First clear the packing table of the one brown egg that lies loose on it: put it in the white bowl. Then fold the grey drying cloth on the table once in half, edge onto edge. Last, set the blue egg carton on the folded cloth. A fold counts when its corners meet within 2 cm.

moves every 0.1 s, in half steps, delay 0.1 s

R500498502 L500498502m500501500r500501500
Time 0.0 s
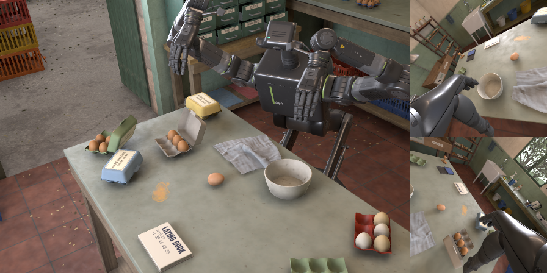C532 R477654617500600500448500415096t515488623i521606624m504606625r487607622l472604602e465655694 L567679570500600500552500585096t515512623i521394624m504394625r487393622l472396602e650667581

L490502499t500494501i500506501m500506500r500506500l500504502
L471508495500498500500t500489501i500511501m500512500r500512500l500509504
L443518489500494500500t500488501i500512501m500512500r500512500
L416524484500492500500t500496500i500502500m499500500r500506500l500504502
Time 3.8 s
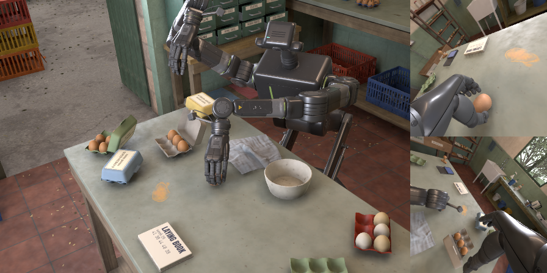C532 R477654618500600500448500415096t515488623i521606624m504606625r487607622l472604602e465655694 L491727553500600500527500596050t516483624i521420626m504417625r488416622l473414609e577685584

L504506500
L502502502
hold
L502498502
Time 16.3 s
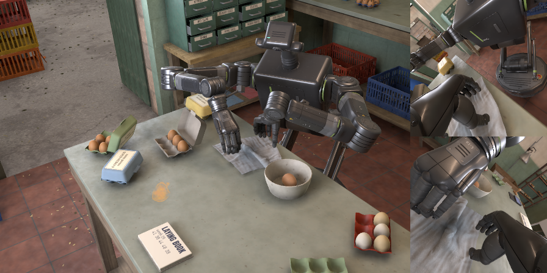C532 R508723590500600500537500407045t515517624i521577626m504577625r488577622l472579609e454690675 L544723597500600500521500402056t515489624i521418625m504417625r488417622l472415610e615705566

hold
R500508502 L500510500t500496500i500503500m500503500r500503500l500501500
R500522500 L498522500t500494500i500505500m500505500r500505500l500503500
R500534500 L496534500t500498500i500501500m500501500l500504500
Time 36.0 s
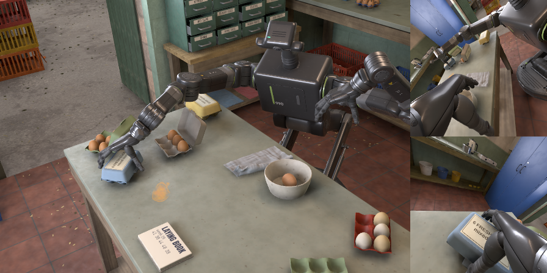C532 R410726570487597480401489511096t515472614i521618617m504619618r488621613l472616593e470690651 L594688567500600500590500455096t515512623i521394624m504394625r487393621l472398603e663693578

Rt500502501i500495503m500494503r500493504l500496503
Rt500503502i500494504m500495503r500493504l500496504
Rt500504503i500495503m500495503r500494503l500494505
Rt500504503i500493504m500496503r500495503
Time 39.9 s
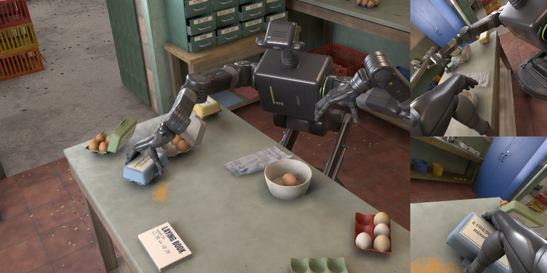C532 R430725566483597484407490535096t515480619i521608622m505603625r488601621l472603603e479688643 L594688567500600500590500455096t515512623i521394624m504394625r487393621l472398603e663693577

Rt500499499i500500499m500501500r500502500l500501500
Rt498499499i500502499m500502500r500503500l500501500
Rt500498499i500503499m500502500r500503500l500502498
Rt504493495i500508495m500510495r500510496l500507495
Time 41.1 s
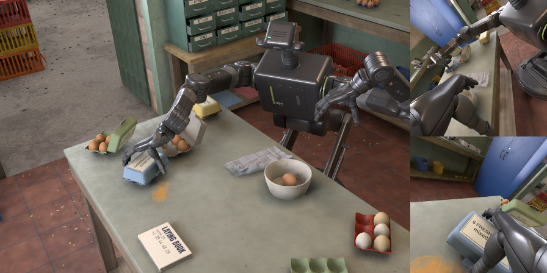C532 R431726566487598483407494536096t515471613i521622614m505623615r487623611l471619590e478688644 L594688567500600500590500455096t515512623i521394624m504394625r487393621l472398603e663693577

R499498510490504475500
R501498510490504475500
R501500510488504475500
R501498510488504475500
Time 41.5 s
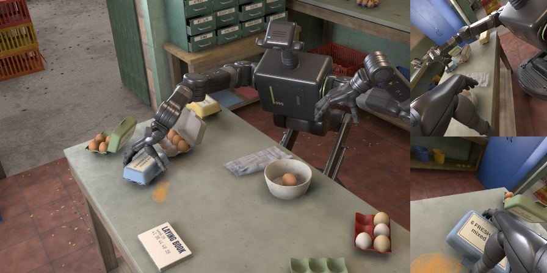C532 R432726567502597476408511538096t515471613i521623614m505623615r487623611l471619590e477688645 L594688567500600500590500455096t515512623i521394624m504394625r487393621l472398603e663693577

R501498510490502475500
R501498510490502477500
R501500508492502483500
R503500508495502488500
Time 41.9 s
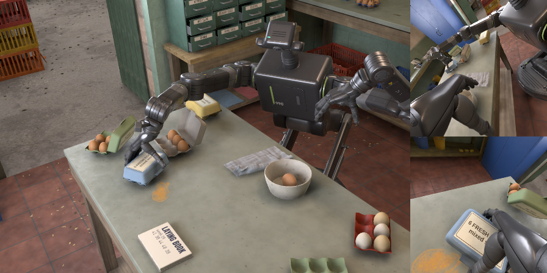C532 R432726568518593468412530538096t515471613i521623614m505623615r487623611l471619590e474688647 L594688567500600500590500455096t515512623i521394624m504394625r487393621l472398603e663693578

R503498506
hold
hold
hold
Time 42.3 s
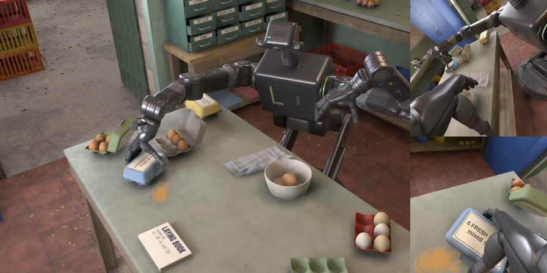C532 R432726568522591466414535538096t515471613i521623614m505623615r487623611l471619590e474688648 L594688567500600500590500455096t515512623i521394624m504394625r487393621l472398603e663693578

R500500504t500505503i500493505m499494504r500495504l501496504
R500502504l501495505
Ri500492505m500494504r500494504l500495504
R500502504i500492504m500494503r500494504l500495504
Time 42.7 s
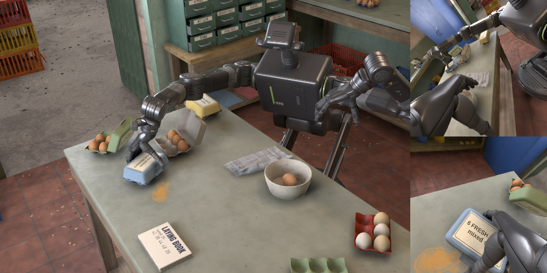C532 R432726568522591466414535538096t515475616i521616618m504618619r488619615l472615594e474688648 L594688567500600500590500455096t515512623i521394624m504394625r487393621l472398603e663693578

Rt500501501i500493504m500495503r500494504l500495504
Rt500502501i500495503m500495503r500494503l500494504
Rt500504502i500495503m500496503r500494503l500495504
Rt500505503i500494503m500495503r500494503l500495503
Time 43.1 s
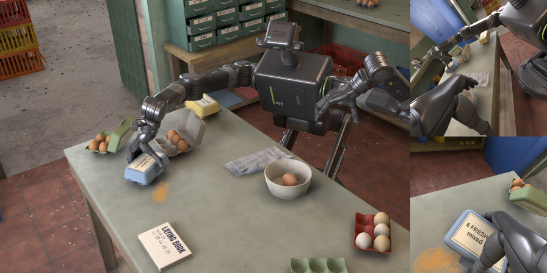C532 R432726568522591466414535538096t515478617i521609623m504611623r488611619l472608600e474688648 L594688567500600500590500455096t515512623i521394624m504394625r487393621l472398603e663693578

Ri500494502m500495502l500496503
Rt500504502i499500500m500494501r500495501l500497502
Rt500505503i500503499m500495501r500495500
Rt500501500m500495500r500495500l500498501
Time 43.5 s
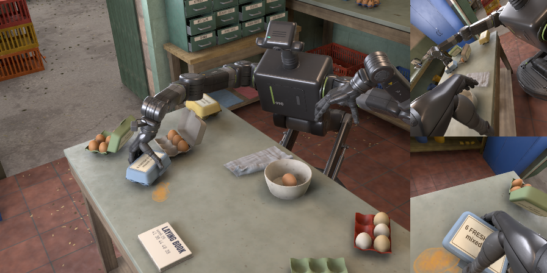C532 R432726568522591466414535538096t515482620i521605624m504605625r488604622l472604603e474689648 L594688567500600500590500455096t515512623i521394624m504394625r487393621l472398603e663693578

Rm500495500r500495500l500497502
Rt500509503i500496501m500499500r500498500l500497502
Rt500519506i500491503m500497501
Rt500529506i499487503m500494501r500497501
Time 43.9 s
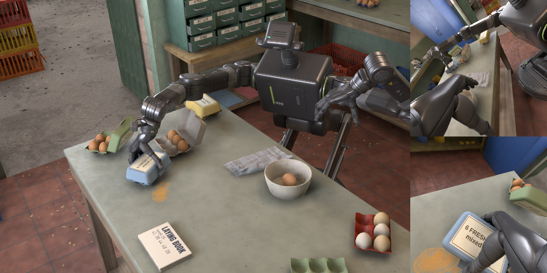C532 R432726568522591466414535538096t515483621i521604625m504603625r488601621l472600605e474689648 L594688567500600500590500455096t515512623i521394624m504394625r487393621l472398603e663693577

Rt500530505i499487503m500492501r500495501
Rt500528505m500491501
Rt499527504
R499498506
R499490506
R499478506
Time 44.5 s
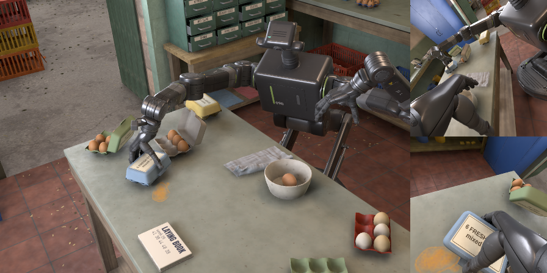C532 R433726568523591466414535537096t516486622i521604625m504604625r487602622l472599605e474688648 L594688567500600500590500455096t515512623i521394624m504394625r487393621l472398603e663693577

R502464504t497525504i500485504m501489501l500499500 L500496504
R504460504
R502466504
R500478504t496526504l500502499
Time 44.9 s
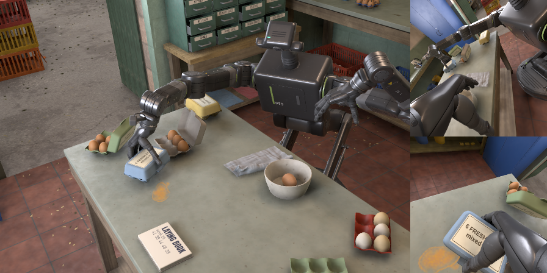C532 R432720568522591466414535538096t516486622i521605624m504604626r487602622l473598606e477685645 L594688567500600500590500455096t515512623i521394624m504394625r487393621l472398603e663693577

hold
hold
hold
Rm501491500r501495501l499500500
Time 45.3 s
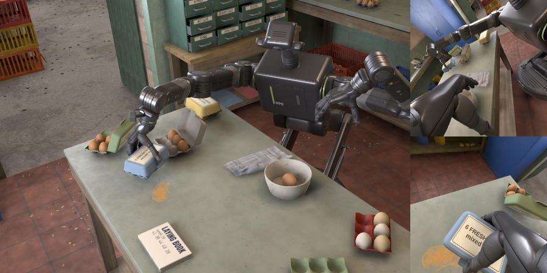C532 R432718568522591466414535538096t515486622i521605625m504603626r487601622l473599605e482684642 L594688567500600500590500455096t515512623i521394624m504394625r487393621l472398603e663693578

hold
R512496503500502500500
R531492493500504500500
R559486482500508500500
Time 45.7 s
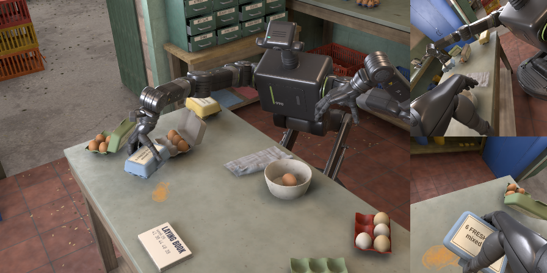C532 R433717567522591466415535539096t515486622i521605625m504603625r488602622l472598605e482684643 L594688567500600500590500455096t515512623i521394624m504394625r487393621l472398603e663693578

R586482474500514500500
R604478474500518500500
R613478479498522500500
R615482489498524498500
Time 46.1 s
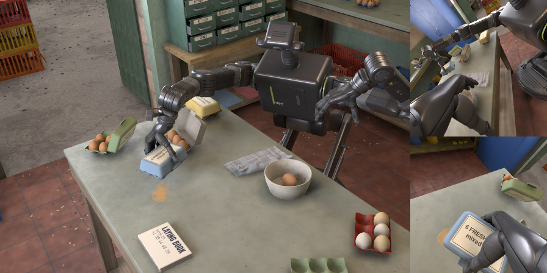C532 R451714561518592464419534547096t515486622i521605625m504603625r488602622l472598605e486682640 L594688567500600500590500455096t515512623i521394624m504394625r487393621l472398603e663693578

R616486499500524498500
R619488509500526498500
R618490519500526500500t497525504i500485504
R615492529500526500500e512476503
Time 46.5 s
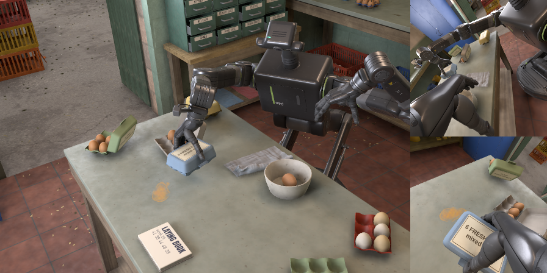C532 R474711560511591461429535561096t515486622i521605625m504603625r488602622l472598605e488680640 L594688567500600500590500455096t515512623i521394624m504394625r487393621l472398603e663693577

R614496535500524498500e515462509
R613498541500524498500e523450510 Le498502498
R613500545500522498500e531448507
R611500546502522498500e541446510
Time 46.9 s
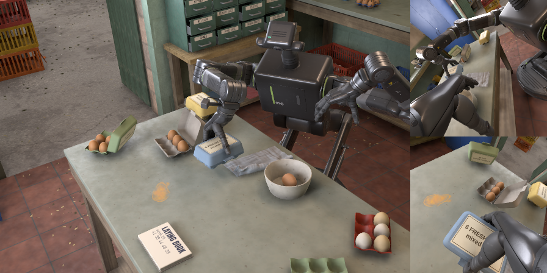C532 R497711567504591459440535572096t515486622i521605625m504603625r488602622l472599605e490673642 L594688567500600500590500455096t515512623i521394624m504394625r487393621l472398603e663693577

R609500546502520498500e545454504 Le504498500
R609506546502518498500e538480494
R607512544500516498500e522512482
R592520537500510498500e516524478
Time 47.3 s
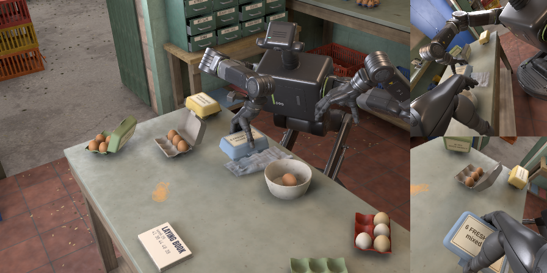C532 R519712576498591459450534580096t515486622i521605625m504603625r488602622l472599605e497664643 L594688567500600500590500455096t515512623i521394624m504394625r487393621l472398603e663692578

R569522527
R542520518
Rt498524504i500484504
hold
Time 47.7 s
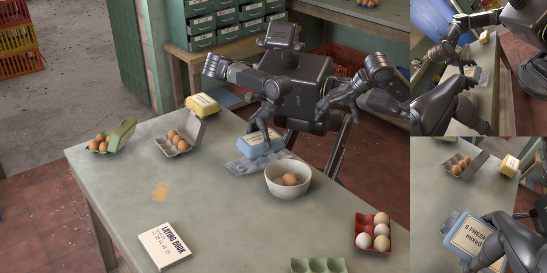C532 R531717580497591459453535581096t515486622i521605625m504603625r488602622l472599605e500667640 L594688567500600500590500455096t515512623i521394624m504394625r487393621l472398603e663692578

R500498502500500498500
R500498502
R500498504 L496498502t500493502i500502501m500503500r500503500l500503502
R499496508 L478500496498504498500t500487501i500508501m500508500r500509500l500507504
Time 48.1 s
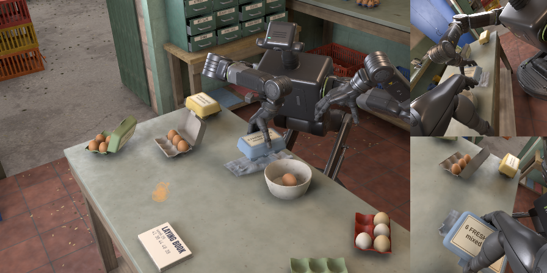C532 R531717580498591459453535581096t515486622i522605625m504603625r488602622l472599605e500667640 L594688567500600500590500455096t515512623i521394624m504394625r487393621l472398604e663692578

R497496514 L455504488496512496500t500485501i500511501m500512500r500512500l501510504
R494494523 L423508477493522493500t500489500i500512500m500512500r500512500l501510504
R493494531e489482515 L403512471491528491500t500489500i500511500m500512500r500512500l500511502
R494492539e488470525 L392514468489534489500t500488500i500511500m500512500r500512500l499511500e384472469
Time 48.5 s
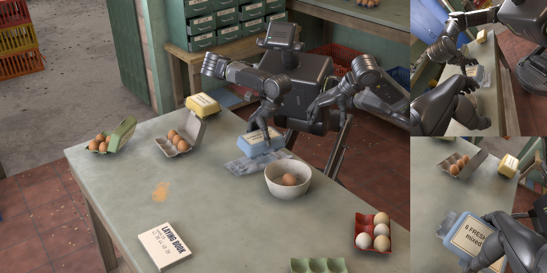C532 R531716583498591459453535581096t515486622i522605625m504603625r488602622l472599605e498666641 L583689564503600497584496446072t515495625i521409625m504408625r487408621l473412609e655691574

R494492545e485472528 L393514470487536487500t500488500i500512500m500512500r500512500e386456485
R495490549t499523504m500491501r500494501 L393512470487538487500t500501500i500507500m500507500r500506500l500500498e383444495
R495492549 L393512472487538487500t501491499i500505500r500505500l500499499e378450506
R496492543 L389518477487538489500t500500499m500502500r500502500l500501500e373456514
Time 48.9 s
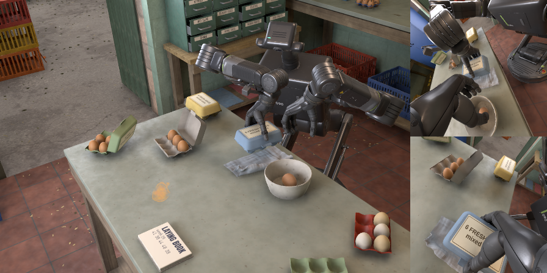C532 R530715592498591459453535581096t515486622i522605625m504603626r488602622l472599605e494661647 L562693557510599488567484428051t515486625i521421626m504421625r487420621l473420609e632683570

R495492535 L386524487487534489500t500497500i500503500m500504500r500503500e368468523
R497494528 L388532503489524493500t500489498i500508499m500505499e376486524
R498496520 L389538517494512497500t500499500i500502500m500502500
R499496512 L399544536i500499500
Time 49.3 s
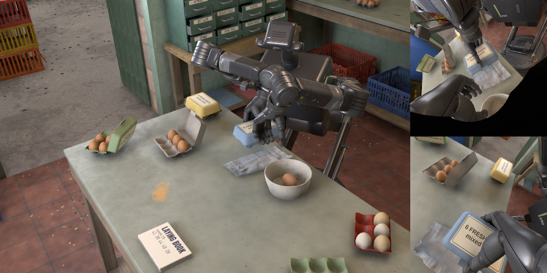C532 R529714598498591459453535581096t515486622i522605625m504603626r488601622l472599605e491659651 L539698554513597479550475417036t515477623i521427625m504425625r487424622l472422609e606676574

L406552547
L417556552
L424560550e451526513
L451564535
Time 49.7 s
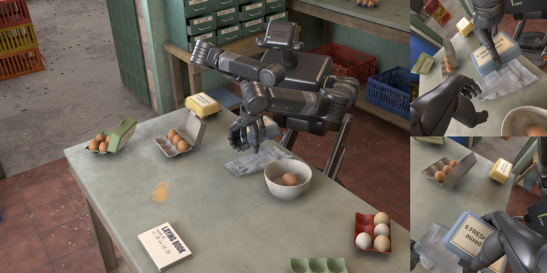C532 R529714599498591459453535581096t515486622i522605625m504603626r488601622l472599605e490658651 L520709563514597478549474417042t515482624i521425625m504425625r487424622l472422609e591681577

L476562518
L494548505
Rt498522504i499484504 L502530500
L506514495500502500500
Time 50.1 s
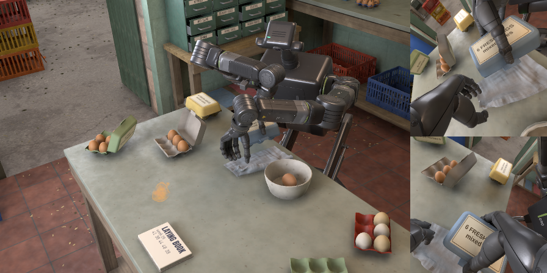C532 R529714599498591459453535581096t515486622i521605625m504603626r488601622l472599605e490658651 L515721566513597478550474417042t515482624i521425625m504425625r487424622l472422609e589686577

L507506491
L509502485
L514504479
L516506476
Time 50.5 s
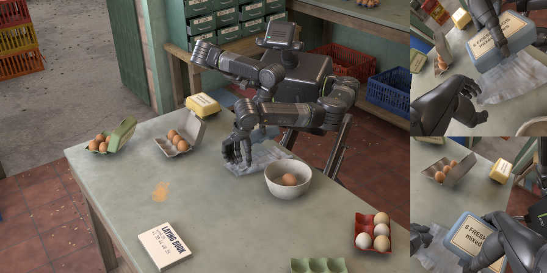C532 R529714599498591459453535581096t515485622i521604625m504603626r488601622l472598605e490658651 L517723563513597478549474417042t515482624i521425625m504425625r487424622l472422609e589688576

L516508474
L514508475
L514510477
L514512479
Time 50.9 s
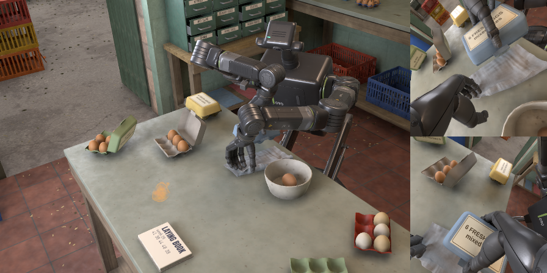C532 R529714599498591459453535581096t515485622i521604625m504603626r488601622l472598605e490658651 L519725558513597478549474417042t515482624i521425625m504425625r487424622l472422609e590689575

L514512479
L510510483
L507508491
L504504498
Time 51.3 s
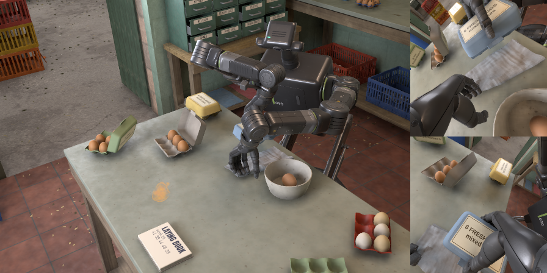C532 R529714599498591459453535581096t515485622i521604625m504603626r488601622l472598605e490658651 L522727554513597478549474417042t515482624i521425625m504425625r487424622l472422609e591691574

L502498500
L502490502
L502480502
L502466502e489478509
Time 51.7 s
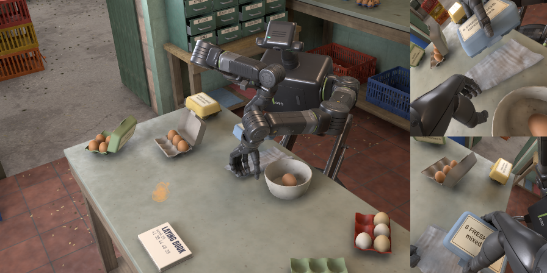C532 R529714599498591459453535581096t515485622i521604625m504603626r488601622l472598605e490658651 L522727553513597478549474417042t515482624i521425625m504425625r487424622l472422609e591691574

L504452500
L514434495500498502500
R500496502 L527422491504494504500
L551420485511486507500
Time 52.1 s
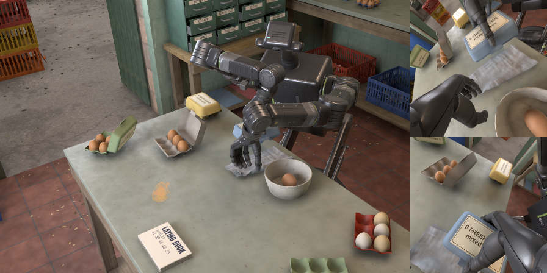C532 R529714599498591459453535581096t515485622i521604625m504603626r488601622l472598605e490659651 L523717552513597478550475417042t515482624i521425625m504425625r487424622l472422609e590686576

L569428481515478511500
L580438478517474514500e580486476
L576444481517476514500
L563454486513482511500
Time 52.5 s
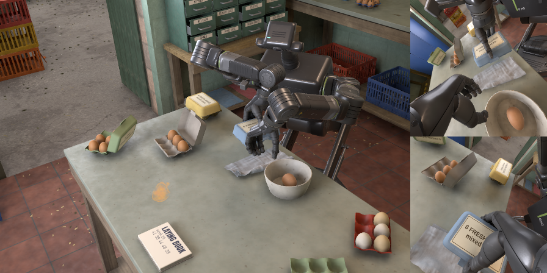C532 R529714599498591459453535581096t515485622i521604625m504603626r488601622l472598605e490659651 L537703548507599490563488423042t515482624i521425625m504425625r487424622l472422609e601681573

L543466492509488505500
L522482498504494502500
L506492501
hold
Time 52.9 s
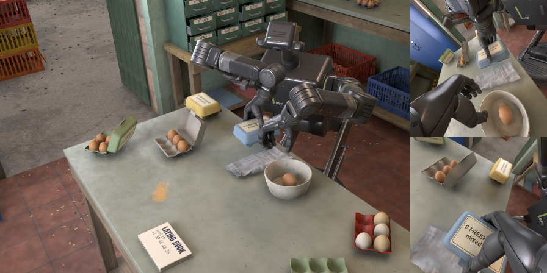C532 R529714599498591459453535581096t515485622i521604625m504603626r488601622l472598605e490658651 L544698546503600496569495428042t515482624i521425625m504425625r487424622l472422609e611680571

hold
hold
R502500480 L519494506500496500500
R502502456 L541488506500490502500
R503506425 L573480505502480504500
